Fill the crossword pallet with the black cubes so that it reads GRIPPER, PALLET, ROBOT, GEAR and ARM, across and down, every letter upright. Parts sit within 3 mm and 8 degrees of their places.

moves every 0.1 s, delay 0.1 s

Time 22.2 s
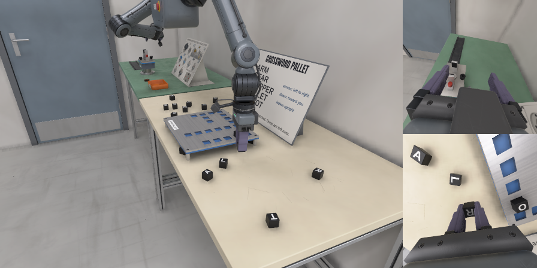C526 R530602444500600499488501599024e502467473 L407554761467542585593501536094e385523637

R478493555501494500500
R478500557501494500500
R478500556501494500500e487490503
R477500555501494500500e488493502
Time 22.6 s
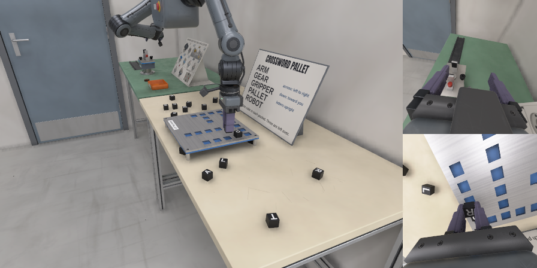C526 R519600471500600500477500597024e495460475 L407554761467542585593501536094e385523637

R477500554500494500500e494496502
R478500554500494500500e498499501
R477501554501494500500e500503499
R478505552501494500500e506512497
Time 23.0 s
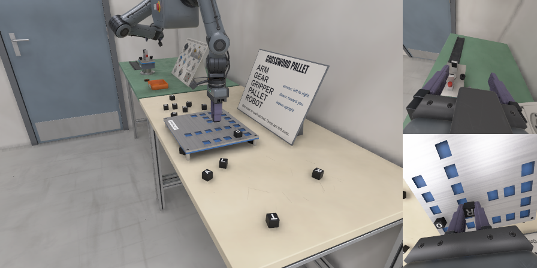C526 R510600493500600500469500595024e493459475 L407554761467542585593501536094e385523637

R480510548500495500500e516519495
R485512539500496500500e529523496
R489511527501497500500e534520498
R494507513
